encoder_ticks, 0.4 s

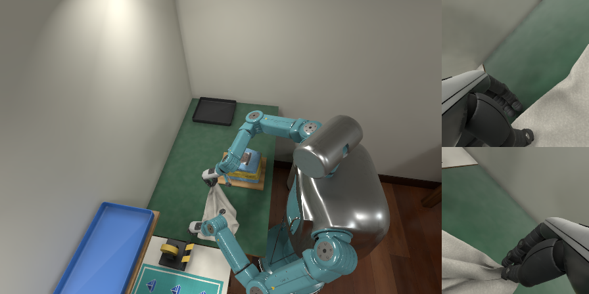R joints 73 39 -80 112 33 -83 78, 522 -145 99, 0 -1 -100, 100 -9 0, 0, tips 15 37 125, 23 49 125, 5 49 127. L joints 48 19 -54 92 18 -75 45, 556 81 21, -1 0 -100, -99 14 1, 32, tips 15 -23 124, 21 -70 126, 4 -70 125. Torso joints 282. Base. Camera 356 466 1195, 10 -61 -78, -99 -9 -5
2881,2486,1135,3325,2428,1098,2937,0,15,37,125,23,49,125,5,49,127,2597,2269,1428,3093,2249,1198,2563,32,15,-23,124,21,-70,126,4,-70,125,282,0,0,2048

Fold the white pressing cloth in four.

2880,2486,1135,3325,2428,1098,2937,0,17,58,118,19,38,121,5,41,123,2592,2268,1426,3088,2244,1206,2564,32,15,-24,124,21,-71,126,4,-70,125,282,0,0,2048
